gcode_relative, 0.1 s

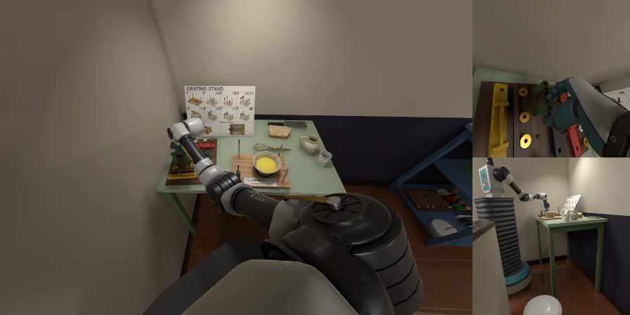R 660 -153 950, -1 0 -100, 92 39 -1, 33, tips 15 23 125, 23 71 125, 7 71 126, -10 40 66, -22 39 60. Base. Head -36 49. Camera 57 -49 1548, 53 -38 -75, -59 -81 0

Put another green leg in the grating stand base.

G91 G1 X0.0 Y0.0 Z0.0 A0.0 B0.0 C0.0 S33.6
